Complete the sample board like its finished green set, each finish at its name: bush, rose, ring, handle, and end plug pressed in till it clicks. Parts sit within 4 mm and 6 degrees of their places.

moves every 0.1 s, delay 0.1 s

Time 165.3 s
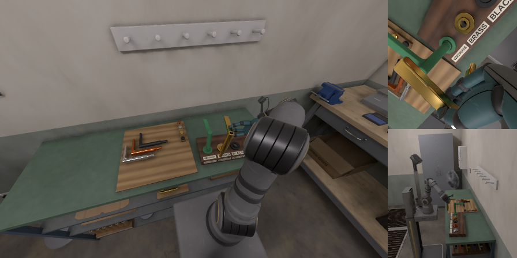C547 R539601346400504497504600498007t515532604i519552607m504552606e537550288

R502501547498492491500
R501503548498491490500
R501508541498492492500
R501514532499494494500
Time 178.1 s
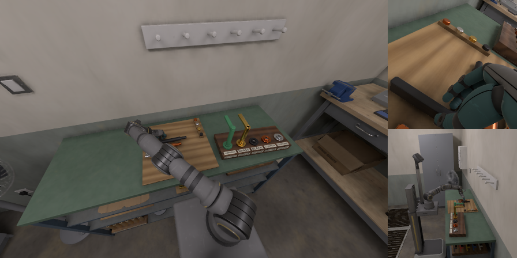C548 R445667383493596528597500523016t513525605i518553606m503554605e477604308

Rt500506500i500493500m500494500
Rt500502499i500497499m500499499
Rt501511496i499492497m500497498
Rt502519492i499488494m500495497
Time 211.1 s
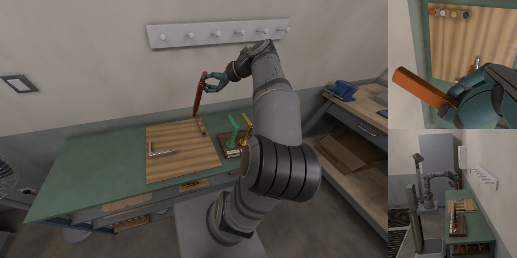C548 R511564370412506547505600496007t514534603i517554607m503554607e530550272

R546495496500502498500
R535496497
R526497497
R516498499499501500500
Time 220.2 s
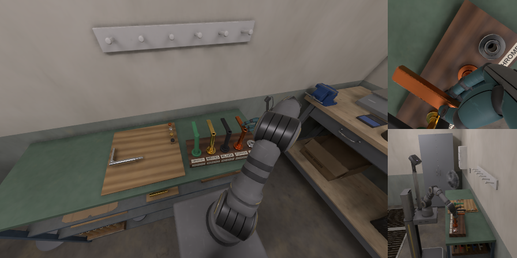C547 R568628369405531510531595502007t515534603i517554607m503554607e554566305

hold
R500501500t501508497i500493498m500494498
Rt500501500i500501500m500500501
Rt500499500m500501500
Rt500499500i500502500m500502500
Rt500499499i500502499m500503499
Rt500498500i500503500
Rt499490500i500507499m500507499
Rt498486501i500505499m500505499
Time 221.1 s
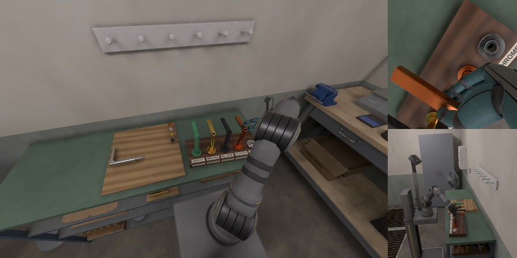C547 R568628369405531510531595502013t515531603i517557606m503557607e554566305

Rt498489501i500502499
Rm500500499
hold
Ri500499500
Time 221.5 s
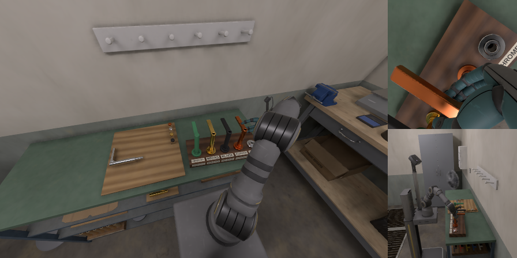C547 R568628369405531510531595502030t513518604i517561605m503561605e554566305

R500499500
R501499500
R505499499
R512500499
R519499498
R526498498500500499500m501500500
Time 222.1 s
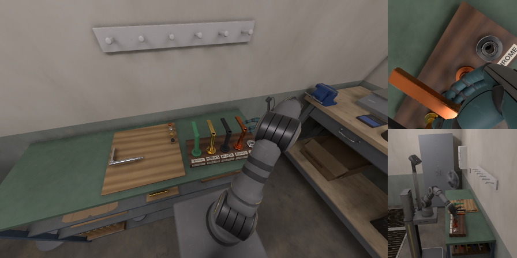C547 R569623369406531511531595501030t513518604i517560605m503561605e553562305

R518492498501500497500
R501483501501500495500
R478475503502500491500
R459471506503500488500
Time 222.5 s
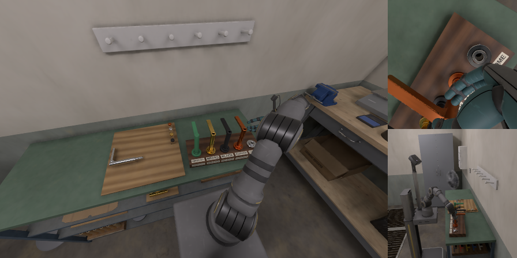C547 R574625369407534510535594503030t513518604i517560605m504561605e557568305

R445473508504500486500
R437478509504499486500
R433483510504499486500
R432486510504499486500
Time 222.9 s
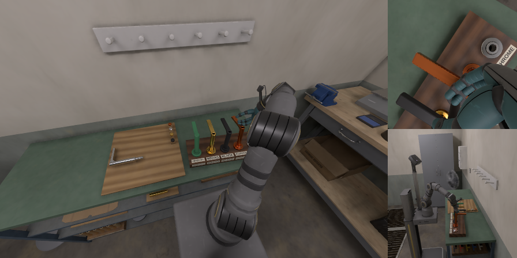C547 R556612371413548513549587506030t513518604i517560605m504561605e543554297

R431488510504499485500
R431488510503500485500
R431488510504500485500
R432488510504500486500
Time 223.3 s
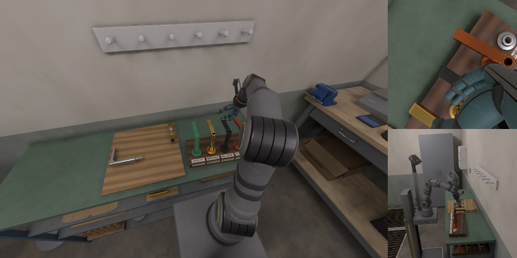C547 R533608375422561514563577509030t513518604i517560605m504561605e534549289

R433488510504499486500
R435488509504499487500
R442490508503500488500
R454492506503500491500
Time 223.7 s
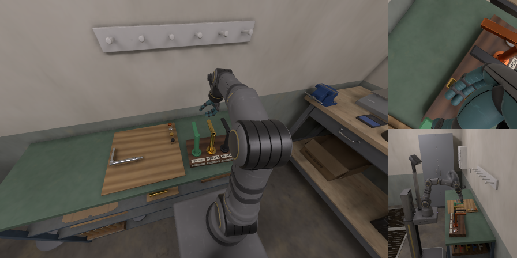C547 R512605378433573516574566513030t513518604i517560605m504561605e529548286

R470495505502500494500
R484497503
hold
hold
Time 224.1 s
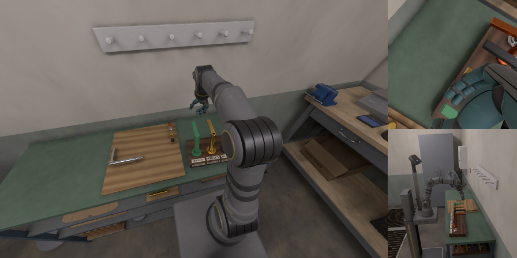C547 R502603380439577518579560514030t513518604i517560605m504561605e526549288

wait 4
R502500501
hold
R502500501
hold
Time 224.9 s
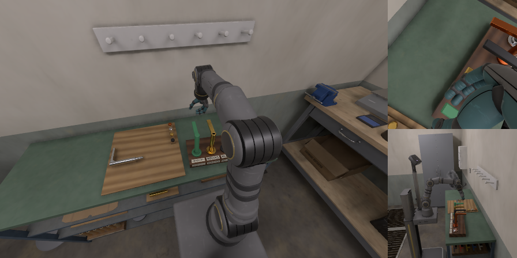C547 R502603380439577518579560514030t513518604i517560605m504561605e526549288

hold
hold
B500507500
B500520499
B500534499
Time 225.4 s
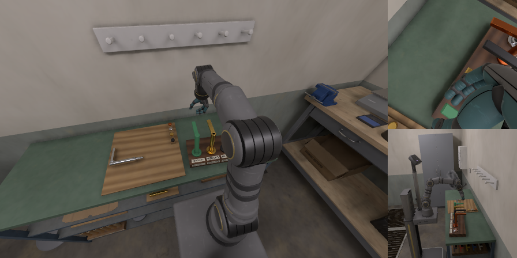C547 R502603380438577518579560514030t513518604i517560605m504561605e525549288

B500546499
B500554499
B500559498
B500561498
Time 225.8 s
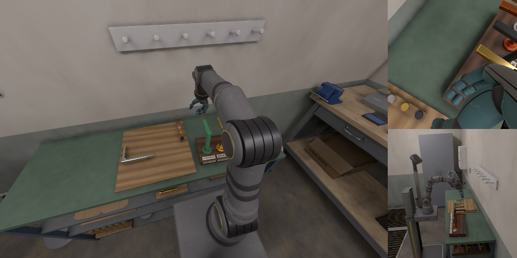C547 R498604379438577517579560515030t513518604i517560605m504561605e523550288

B501558498
B501552499
B500543499
B500531499
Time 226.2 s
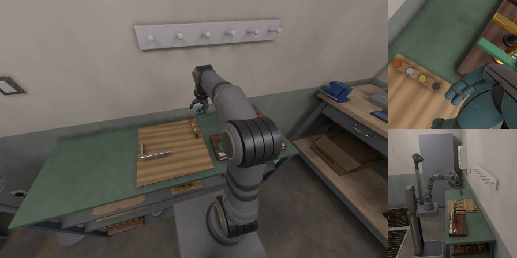C547 R500604378438577517579560515030t513518604i517560605m504561605e526550287

B500517499
hold
hold
hold
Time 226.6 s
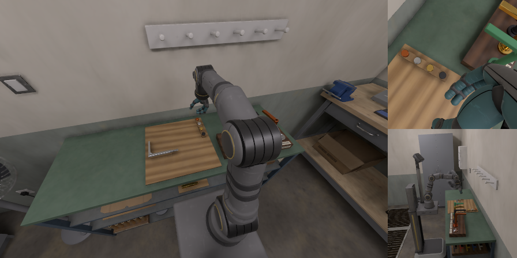C548 R501606378438577518579560515030t513518604i517560605m504561605e526552286

hold
R488500502500500498500
R475501504501500496500
R457502507502499492500
